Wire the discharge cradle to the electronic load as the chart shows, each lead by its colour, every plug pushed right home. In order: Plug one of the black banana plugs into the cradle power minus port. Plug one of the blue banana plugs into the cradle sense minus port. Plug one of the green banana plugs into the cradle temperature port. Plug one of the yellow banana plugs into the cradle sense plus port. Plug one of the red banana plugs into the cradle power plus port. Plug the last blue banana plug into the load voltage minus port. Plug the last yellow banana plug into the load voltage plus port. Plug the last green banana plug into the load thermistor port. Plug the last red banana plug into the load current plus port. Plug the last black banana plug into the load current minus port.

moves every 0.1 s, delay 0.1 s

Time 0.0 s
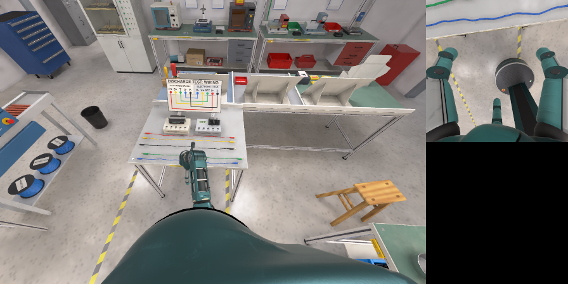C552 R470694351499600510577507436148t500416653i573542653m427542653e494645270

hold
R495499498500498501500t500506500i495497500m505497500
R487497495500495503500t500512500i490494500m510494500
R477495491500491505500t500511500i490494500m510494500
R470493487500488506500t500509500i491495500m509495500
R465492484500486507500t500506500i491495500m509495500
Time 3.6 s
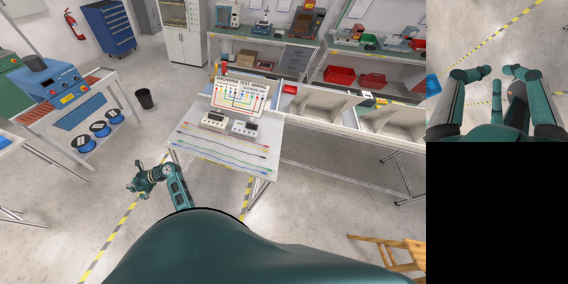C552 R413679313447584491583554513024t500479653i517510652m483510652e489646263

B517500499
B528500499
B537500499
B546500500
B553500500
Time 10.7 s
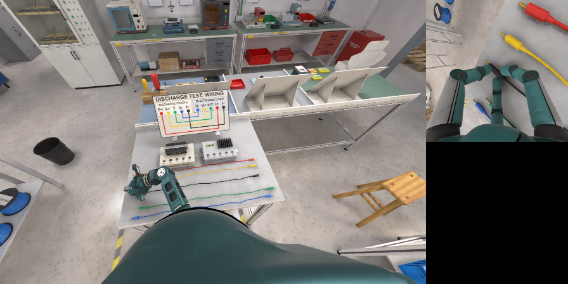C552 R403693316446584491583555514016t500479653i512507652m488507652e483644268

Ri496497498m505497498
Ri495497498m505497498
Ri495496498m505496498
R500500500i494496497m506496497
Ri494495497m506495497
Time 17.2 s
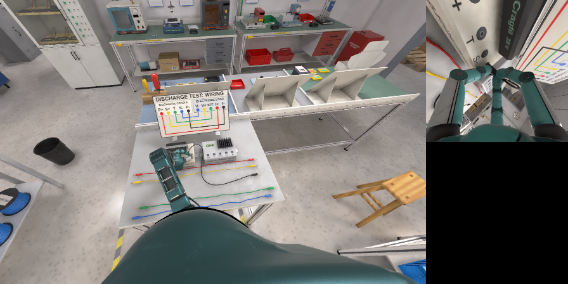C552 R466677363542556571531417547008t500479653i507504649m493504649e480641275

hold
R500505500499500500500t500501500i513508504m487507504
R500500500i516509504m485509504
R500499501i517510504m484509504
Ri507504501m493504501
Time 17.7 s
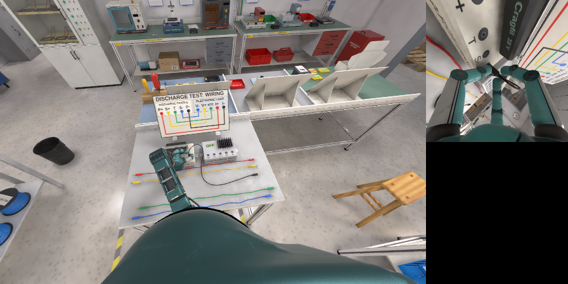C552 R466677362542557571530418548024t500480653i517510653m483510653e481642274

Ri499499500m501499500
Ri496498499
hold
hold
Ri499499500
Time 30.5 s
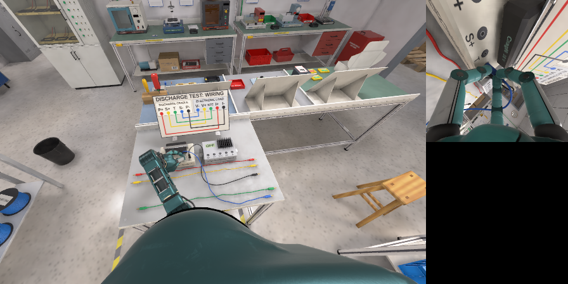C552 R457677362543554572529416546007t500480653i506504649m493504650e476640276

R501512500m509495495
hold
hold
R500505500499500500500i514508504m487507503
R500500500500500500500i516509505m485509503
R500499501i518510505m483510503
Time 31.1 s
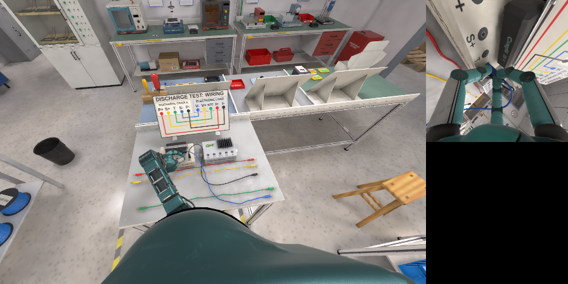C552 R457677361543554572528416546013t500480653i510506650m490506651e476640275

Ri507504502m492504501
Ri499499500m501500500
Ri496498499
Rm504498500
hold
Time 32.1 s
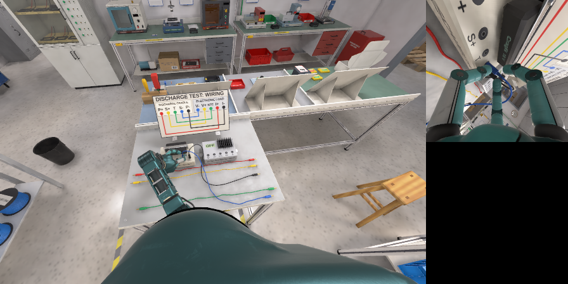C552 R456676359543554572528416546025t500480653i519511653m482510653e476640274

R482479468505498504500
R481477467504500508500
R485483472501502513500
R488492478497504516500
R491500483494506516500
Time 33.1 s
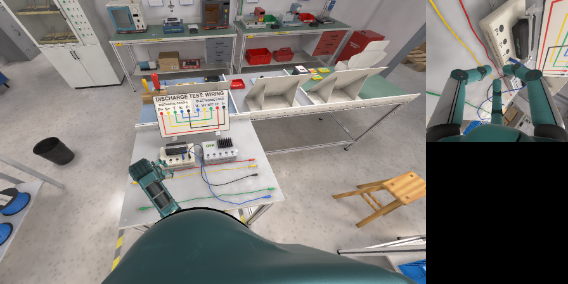C552 R443670334521579558570446547025t500480653i519511653m482510653e481645264

R493506486489506514500
R493505485488506513500
R493505485487506513500
R493506484486506513500
R492506484485505512500
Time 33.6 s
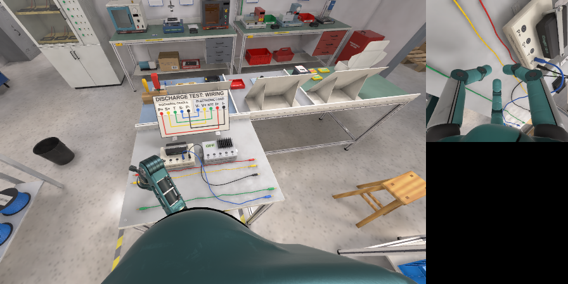C552 R439673326507592539584474548025t500480653i519511653m482510653e484645264

R492506484485504511500
R492507483485504512500
R493508482486505513500
R493507483488506514500
R493506483489507514500
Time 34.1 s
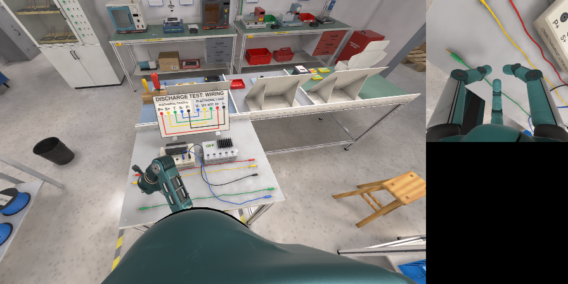C552 R434676315487598513590507542025t500480653i519511653m482510653e487646263

R493507483489507514500
R493507483490507515500
R493507484491507515500
R494507484491507514500
R494507485491507514500
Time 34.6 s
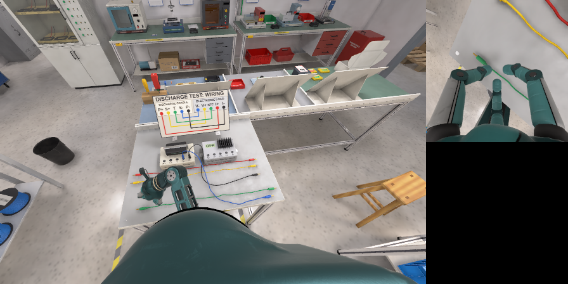C552 R429680306461592497589538526025t500480653i519511653m482510653e494648254

R495506487492506512500
R496504491495504508500
R497503494497502505500
hold
hold
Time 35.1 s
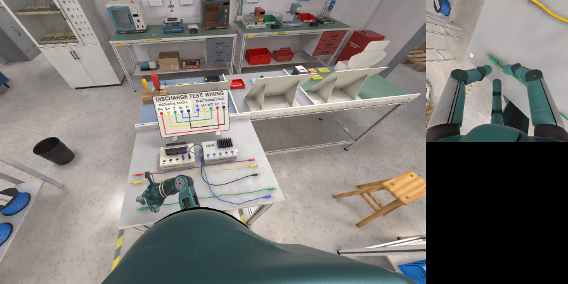C552 R427682300446584491583554514025t500480653i519511653m482510653e497649247

hold
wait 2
R493506498
R486512496
R483519496500501500500
R485523496
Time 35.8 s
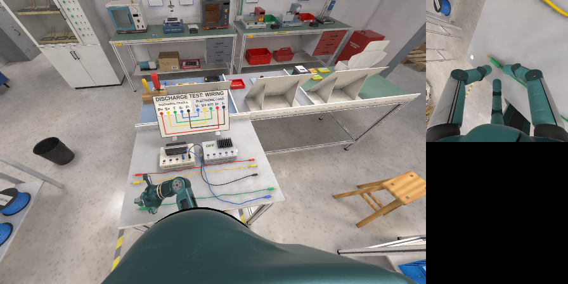C552 R423686299447584491583554514025t500480653i519511653m482510653e497649247

R491521497
R496516499
R499509500
hold
hold
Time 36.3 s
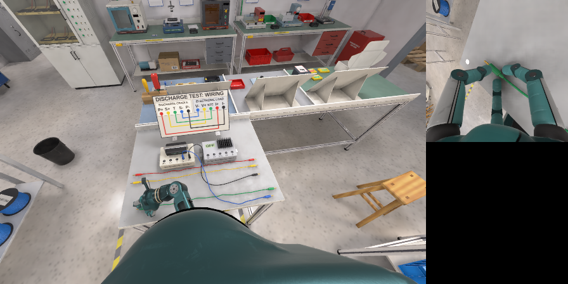C552 R419693298446584492583555513024t500480653i518510652m483510652e496649248

Ri493496501m507496501
Ri488493495m513493494
Rm511494494
Rm508496495
Ri496498498m505497498
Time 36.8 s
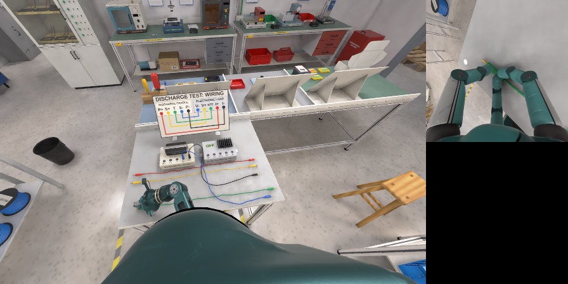C552 R419694298446584492583554513009t500480653i508505649m493504648e496649247

Ri496497499m505497498
Ri495497498m506496497
Ri494496498m507495496
Ri494496497m508495495
Ri494495497m508494495
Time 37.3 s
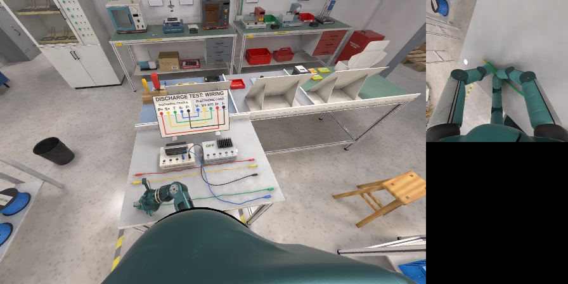C552 R419694298446584492583554513008t500480653i507504649m494504649e496649248

hold
hold
R500498500
R500489500
R501477501
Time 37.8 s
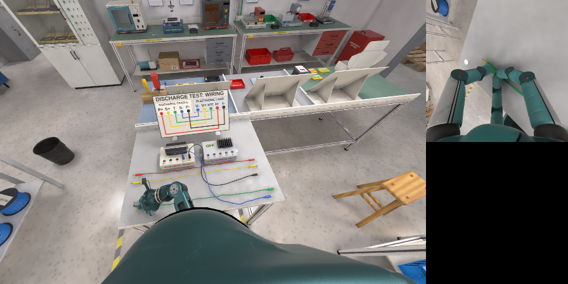C552 R419693298446584492583554513007t500480653i507504650m494503649e496649248

R502465504502498498500
R503460508504497494500
R505467514506495490500
R507478518508493487500
R508487519509493486500
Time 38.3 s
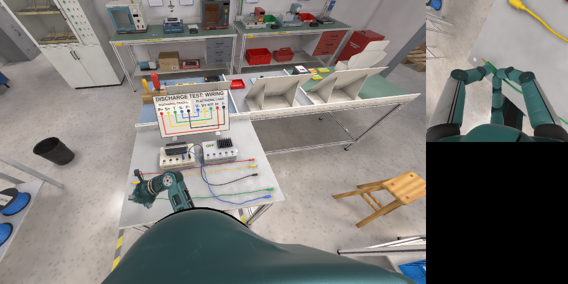C552 R422676303456590495587544522007t500480653i507504650m494503649e494649252

R508492520509493486500
R508494519509493486500
R509493520510493486500
R509493520510494487500
R509494521511494487500
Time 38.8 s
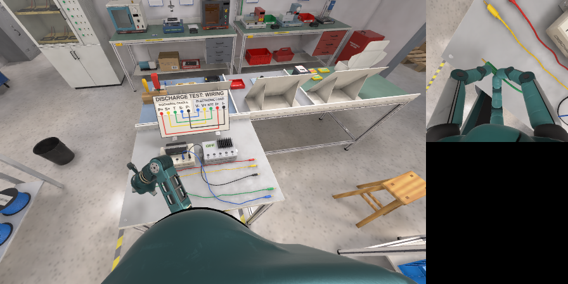C552 R427672314480598509591515539007t500480653i507504650m494503649e486646264

R510494521513495488500
R510493521514496489500
R509493520515496490500
R509494519515496490500
R509494518515496489500
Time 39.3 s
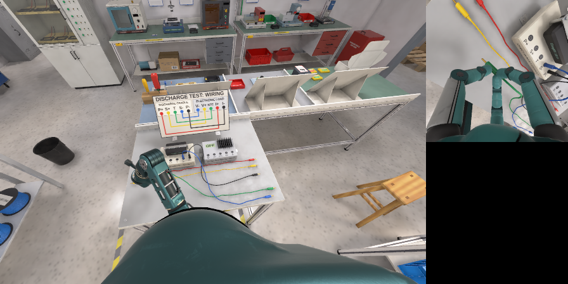C552 R433669326499595533587485547007t500480653i507504650m494503649e482644268

R509495518514496488500
R508495518513495488500
R508495518512495488500
R508495517511495487500
R508496516511494486500
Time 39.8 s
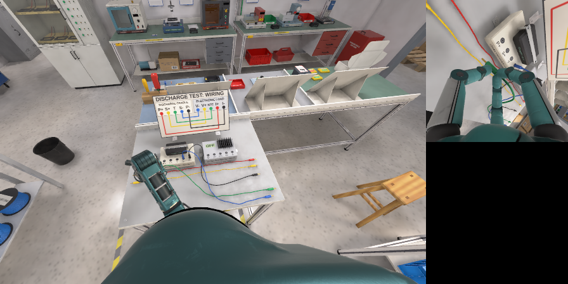C552 R438665337515582555576455547007t500480653i507504650m494503649e479643268

R508496516510494485500
R507496516510494485500
R507496517509494485500
R508496517508495485500
R509498518506495484500
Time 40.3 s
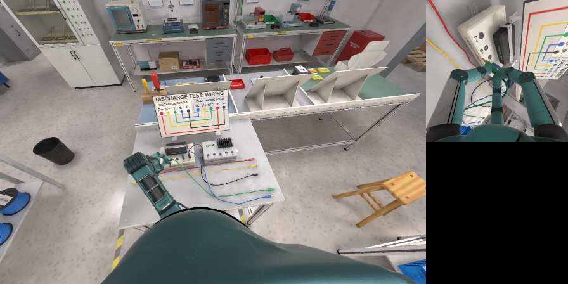C552 R442663347528564571554428543007t500480653i507504650m495503649e476642269

R509501519504495484500
R509507519500497485500
R509512518496500487500
R508515515494501491500
R507514512495501495500
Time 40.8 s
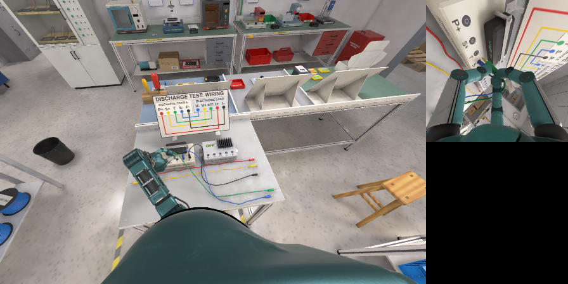C552 R448666357540554574531416545007t500480653i507504650m495503649e472639274

R504508506497501498500
hold
hold
hold
hold
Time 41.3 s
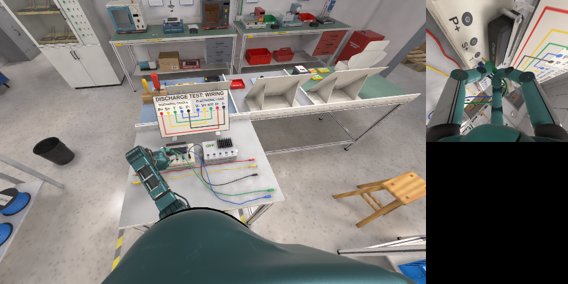C552 R449669359542556571529417548007t500480653i507504650m495503649e471637277

hold
R500503500499499499500
R499505500498498497500
R498505500498497496500
R498505499498497497500
R501506500
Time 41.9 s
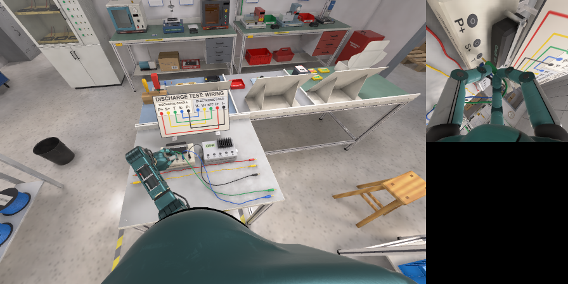C552 R449671359543556571524417550007t500480653i507504650m495503649e470637277

R504506502
R503505501
R500503500
hold
Ri492496496m509495494
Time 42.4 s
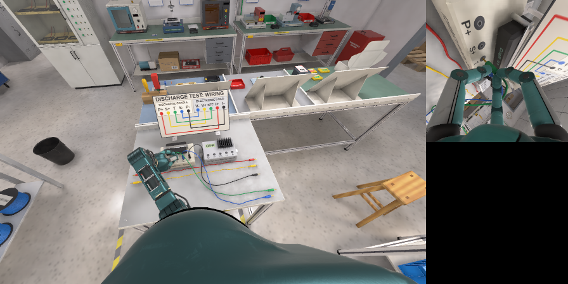C552 R449673359542556571523417552007t500480653i507504650m495503649e470637277

R500501500
Ri491495496m510494494
hold
R500503500
R500506500
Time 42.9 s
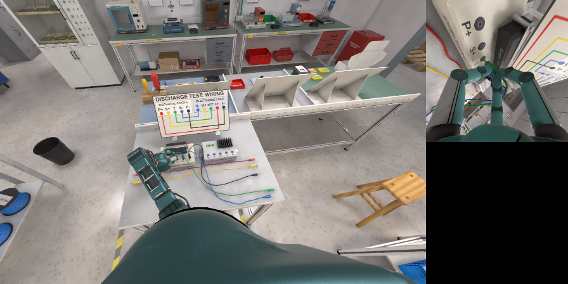C552 R449673359542556571523417551006t500480653i507504651m495503649e470637277

R500508500
R500510499
R500510500
R500512499
R501514500
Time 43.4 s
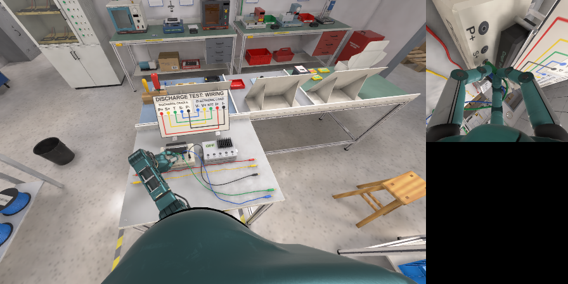C552 R449676360542555572523417551006t500480653i507504651m495503650e470637278

R501514501
hold
R501512500
Ri492496496
hold
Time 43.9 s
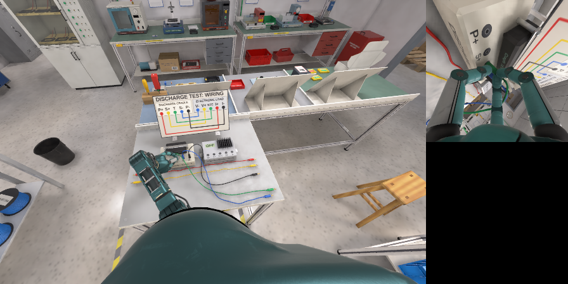C552 R448677360542555572523416550007t500480653i507504651m494503650e470637278

Rt500503500i499500499m503498498
R501508500t500499500i513508502m485509503
R500501501500500500500i515509502m483510503
R500498502t500498500i514508503m482510504
Ri506504501m495503501
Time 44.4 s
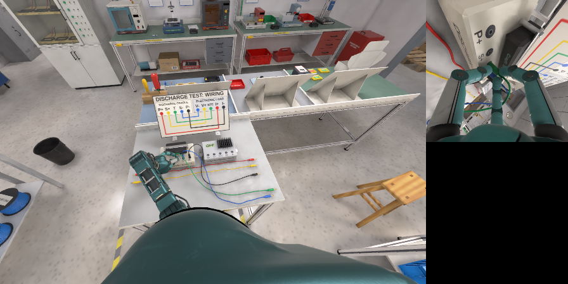C552 R449677359542555572523417550021t500480653i516509652m485509651e471638277

Ri499499500m502499500
Ri496498500
Rm503498500
hold
hold
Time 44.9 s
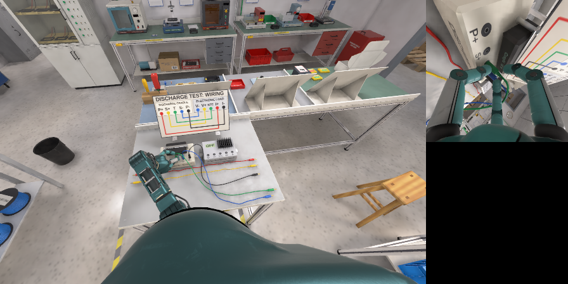C552 R449676359542555572523416550027t500479653i519511653m481511653e471638276

hold
R494496490501500501500
R488492480502499502500
R483483471505498504500
R481476468506498506500
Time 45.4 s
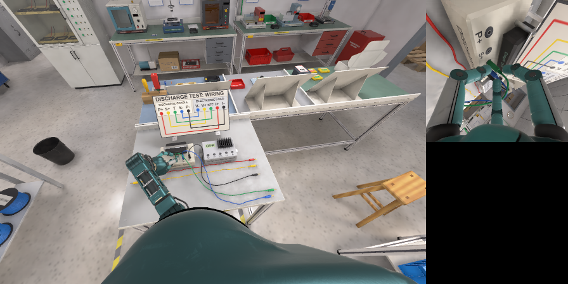C552 R446675355541554573524416549025t500479653i518511653m482510653e471639273

R482480473502501510500
R484488483497505514500
R486497492492507515500
R489503497490507515500
R490505498490507515500
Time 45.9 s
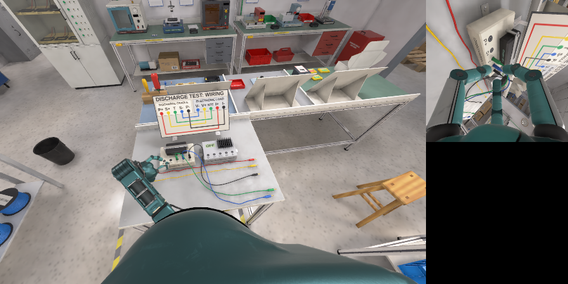C552 R437667343532562571543423548025t500479653i518511653m482510653e471641269

R490505497489507515500
R489505497488507514500
R489505497488507513500
R489505498487507512500
R489506498486507512500
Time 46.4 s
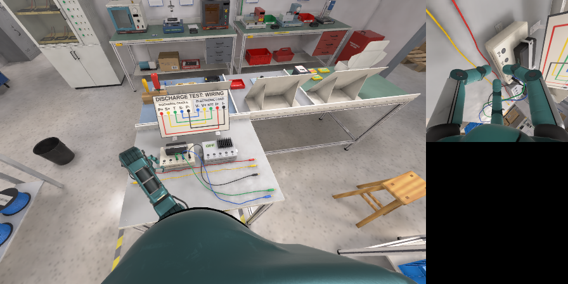C552 R431670341521583552567449554025t500479653i518511653m482510653e471638275

R489506498486507512500
R489506497486506512500
R489506497487506513500
R489506497488507513500
R489506497489507514500
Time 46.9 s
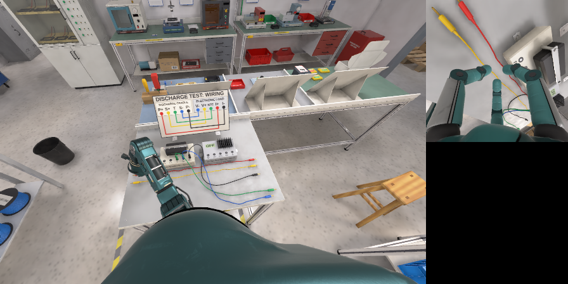C552 R424674338506596526582480553025t500479653i518511653m482510653e471635282

R489506497490507515500
R490507496490508515500
R490507496490508515500
R490507497490508515500
R490507497491508515500
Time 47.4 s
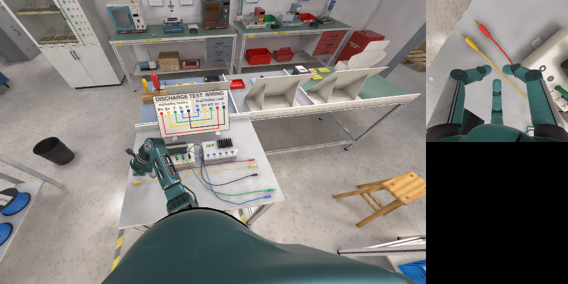C552 R417677336482598507590513541025t500479653i518511653m482510653e476636283

R490507496491508515500
R490507496490508515500
R490506496491507514500
R491506497492506512500
R493505498494505510500
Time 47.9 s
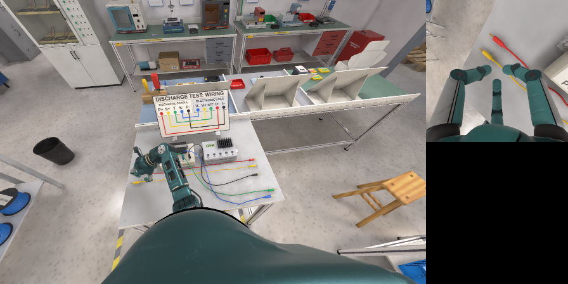C552 R411681334456590494587544523025t500479653i518511653m482510653e480638282

R495504499496504507500
R498502499498502504500
hold
hold
hold
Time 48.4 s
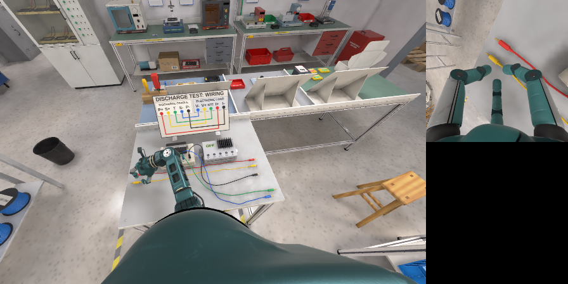C552 R408682333446584491583555514025t500479653i518511653m482510653e482639281

hold
R492506498
R485512497
R482518496
R484523496
R490521498
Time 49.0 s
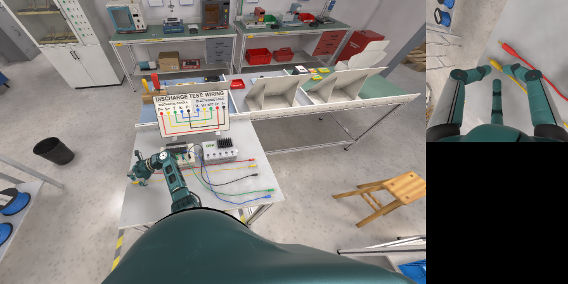C552 R402688331446584491583554514025t500479653i518511653m482510653e479638282

R496516500
R500509500
R501505499
hold
R500505499499500499500
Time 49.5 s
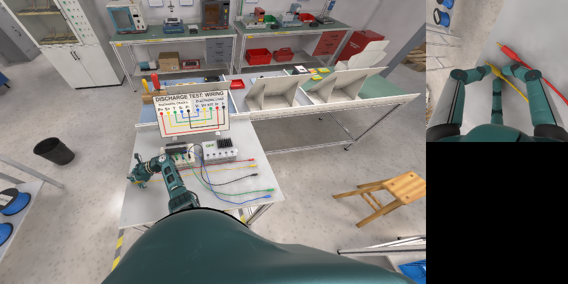C552 R400693332446584491582555515024t500479653i517510652m483510652e476636284

hold
Rm499501501
Ri493496501m507496501
Ri487493494m512493494
Ri489493494m511494494
Ri496497497m504497497
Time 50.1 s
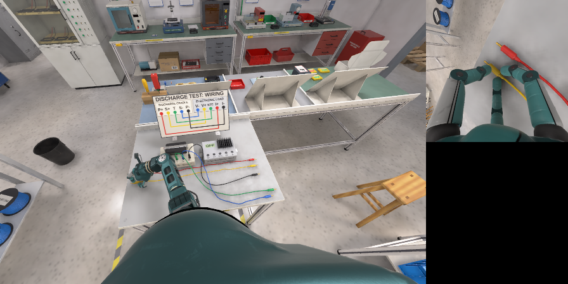C552 R400693331446584491583555514016t500479653i512507652m488507652e476636284

Ri501500501m499499501
Ri501499501m499499501
R501499500i500498501m500498501
hold
Ri497498499m503498499
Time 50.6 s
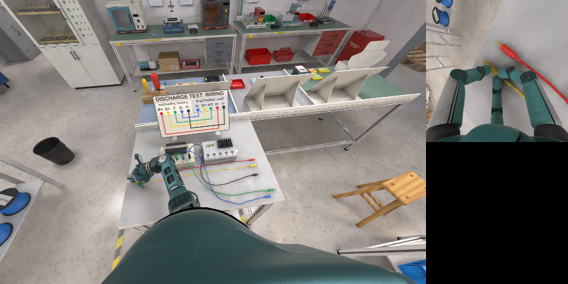C552 R401694331446584491583554514011t500479653i509505650m491505650e476636284

Ri495497498m505497498
Ri494496497m506496497
Ri493496497m506496497
Ri494496497m506496497
R500498500i494495496m507495496
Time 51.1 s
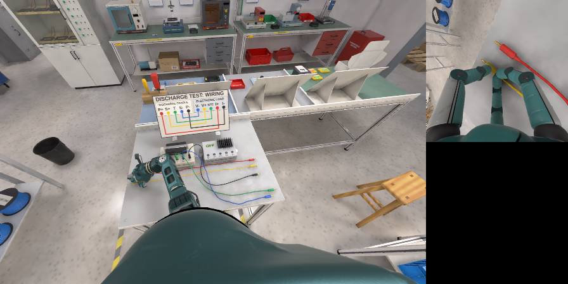C552 R401694331446584491583554514008t500479653i506504650m493504650e477636284

R500490500
R500481500
R500477500
R500479500
R500488499
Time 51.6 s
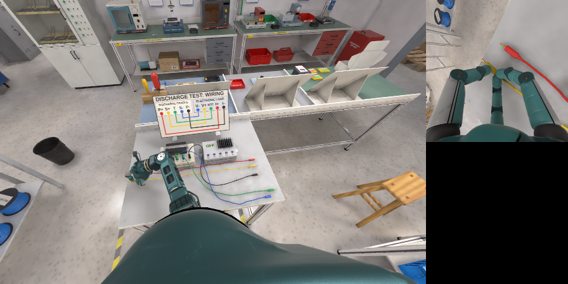C552 R401687331446584491583554514007t500479653i506504650m494504650e478637282

hold
R499500500
hold
hold
hold
